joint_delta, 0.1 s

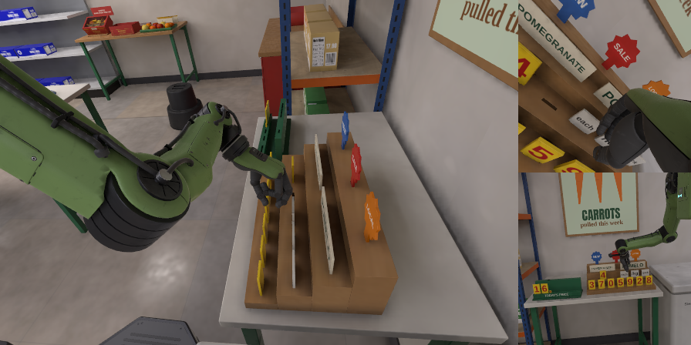R joints -12 41 97 -101 91, 281 -507 942, -26 -7 -96, -4 -100 8, 17, tips 15 31 124, 23 62 125, 6 63 125, -10 40 66. Torso joints 894. Base. Camera -152 -580 1387, 76 17 -63, 13 -99 -10

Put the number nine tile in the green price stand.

R504498496500496500t500500500i500500500m500500500r500500500 B492500497
